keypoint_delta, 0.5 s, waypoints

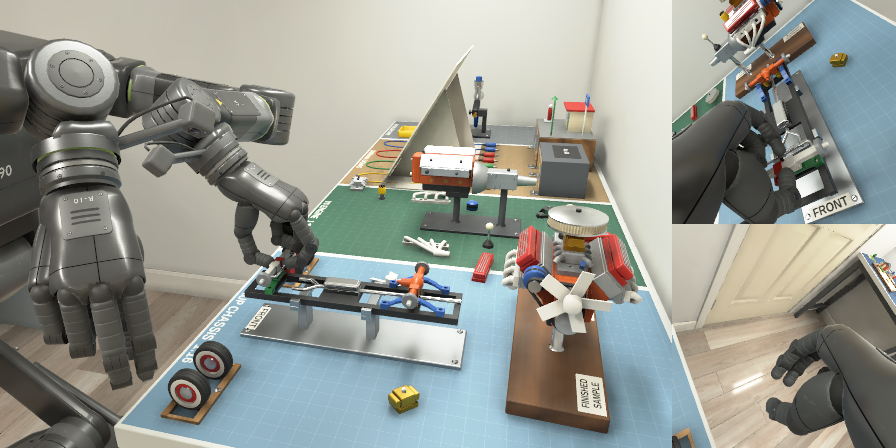R -172 269 386, 0 100 0, 37 0 -93, 19, tips 15 30 124, 24 64 125, 6 64 125, -10 40 66, -22 40 59. L -75 321 641, 8 100 -1, -97 8 22, 6, tips 18 -32 107, 18 -61 108, 6 -45 63, -10 -42 56, -22 -42 51. Base. Camera 1181, -1 38 93, 100 2 0

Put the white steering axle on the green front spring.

R500500500498500504502500496t500500500i500500500m500500500r500500500l500500500 L500504501495500500504499498t500502500i500497500m500500500r500500500l501500501 B500500500
